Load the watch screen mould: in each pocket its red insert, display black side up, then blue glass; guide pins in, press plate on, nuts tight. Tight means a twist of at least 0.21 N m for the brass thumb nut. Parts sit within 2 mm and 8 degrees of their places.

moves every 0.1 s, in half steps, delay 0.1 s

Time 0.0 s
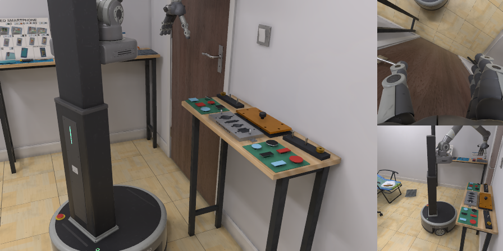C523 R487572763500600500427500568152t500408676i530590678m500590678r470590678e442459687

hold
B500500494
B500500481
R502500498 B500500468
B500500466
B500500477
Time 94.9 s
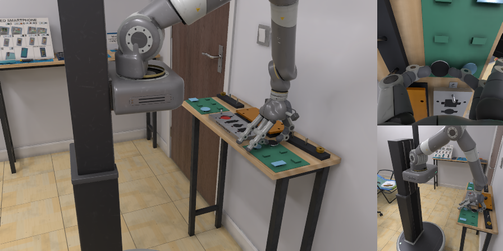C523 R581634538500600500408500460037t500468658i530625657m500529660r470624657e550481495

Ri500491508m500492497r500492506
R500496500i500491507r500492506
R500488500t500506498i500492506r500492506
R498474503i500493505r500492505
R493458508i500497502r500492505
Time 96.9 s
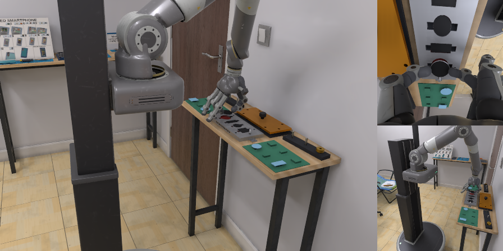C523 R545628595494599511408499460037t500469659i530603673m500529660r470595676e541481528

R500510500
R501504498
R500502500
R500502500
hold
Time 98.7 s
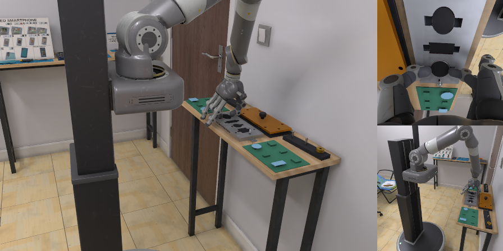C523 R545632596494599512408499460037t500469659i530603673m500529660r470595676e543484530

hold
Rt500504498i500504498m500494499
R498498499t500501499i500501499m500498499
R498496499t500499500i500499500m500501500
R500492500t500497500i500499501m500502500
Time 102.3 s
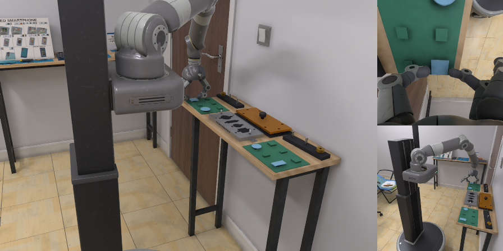C523 R511634655500600500407500463037t500467657i530621659m500527658r470621660e513508574

hold
hold
Rt500506500m500496500
Rm500495500
Rt500506500m500495500
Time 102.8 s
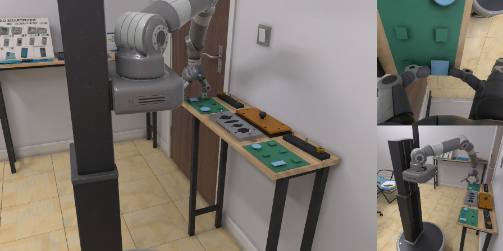C523 R511634655500600500407500463039t500468658i530625657m500530660r470624658e513508574

Rt500504500m500495500
Rm500495500
Rt500498500m500499500
Rt500500499i500499501m500496498r500499500
Rt500502498i500495504m500494497r500496504
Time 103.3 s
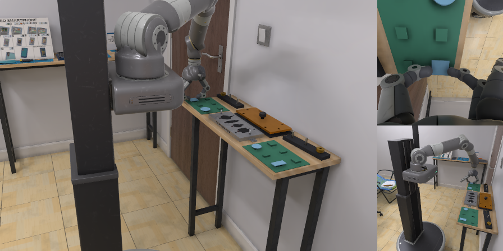C523 R511634655500600500407500463032t500471658i530625657m500526661r470624658e513508574

Rt500504498i500490508m500493497r500492507
R500490500t500504498r500491507
R501480498t500505498i500492506m500492497r500491507
R504466493i500492506r500493505
R510456483i500492505r500495504
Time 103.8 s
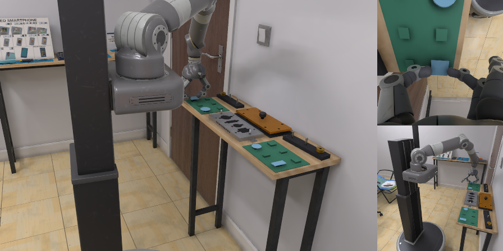C523 R511631655500600500407501463032t500470658i530614666m500525660r470612667e513507573

R524460454i500492505
R539474425502500501500i500492505
R548486410504500505500i500492505
R547494407504498505500
R547500407503498502500
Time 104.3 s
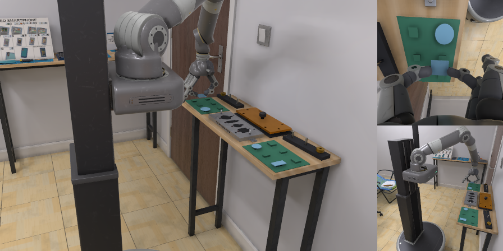C523 R521624638499600503407500463032t500470658i530602673m500525660r470606671e521492562

R547502407503500502500
R548500405502500504500
R550500406502500504500
R550500406503498502500
R547500407503498502500
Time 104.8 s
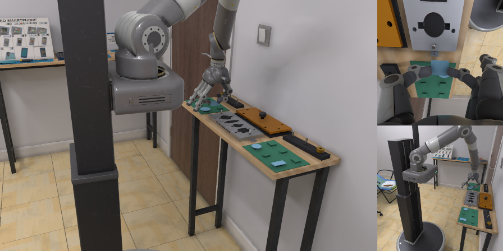C523 R534624612497600507408500462032t500470658i530600675m500525660r470606672e532481544

R547500407502500504500
R550500406502500504500
R550500406503500502500
R547500407503498502500
R547500407503498502500
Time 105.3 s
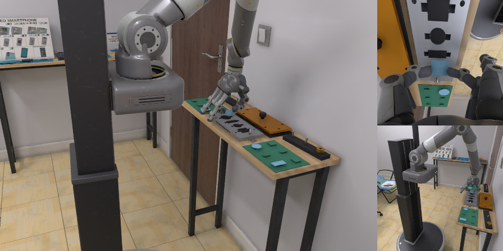C523 R547624586495599511408500461032t500470658i530600675m500525660r470606672e540476523

R549502408503500502500
R544512417502500504500
R536522430
R520526461502500501500
R504524489
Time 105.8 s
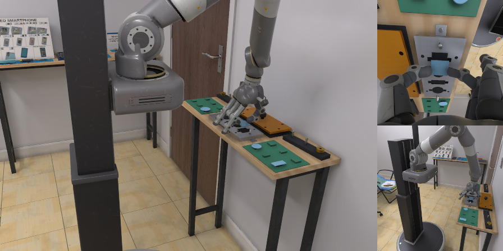C523 R558627564492599514408498460032t500470658i530600675m500525660r470606672e546477502

R499518502
R499510502498500499500
hold
R500500500
hold
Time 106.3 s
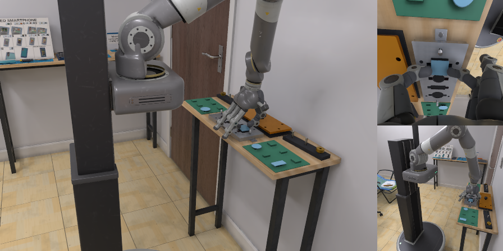C523 R558631563493599514408499460032t500470658i530600675m500525660r470606672e548479503

hold
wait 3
R500504500
R500508500
R500508500
R500504500
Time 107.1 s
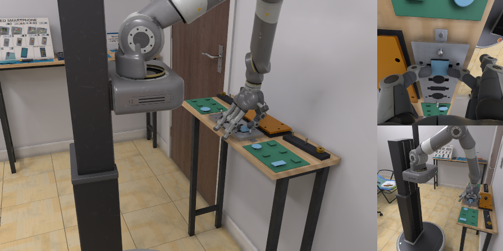C523 R558632564493599514408499460032t500470658i530600675m500525660r470606672e548480503

R501502498
R503502499
R504500498
R502500497
hold
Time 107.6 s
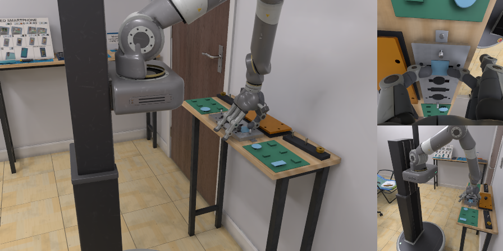C523 R559632563493599514408499460032t500470658i530600675m500525660r470606672e549480503

hold
R499498497t500504498m500494498r500501499
Rt500501499m500498499r500501500
R501498498t500499500m500501500
R501494498t500498500m500502500r500502499
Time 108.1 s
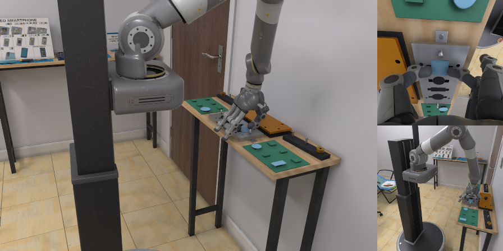C523 R559632563493599514408499460032t500470658i530600675m500525660r470605672e549480503

R499476497t500496500m500504500
R502460489t500492501i500507496m500509500r500505496
R508462458497500498500t500494500i500514491r500511492
R516476424491500495500i500519487r500514489
R517488406488500493500i500517488r500513490
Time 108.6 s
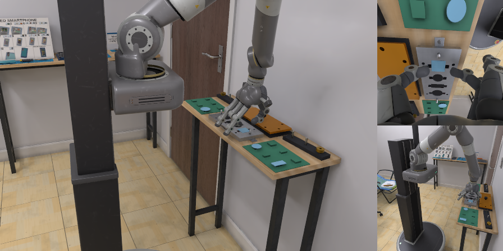C523 R560625556494599512408499460046t500464658i530608670m500533660r470613667e546475498

R518498404485500494500i500512491r500508493
R518506409487500495500i500507494r500505496
R516514419489500496500
R511520449493500496500r500502498
R503522479497500498500i500504496
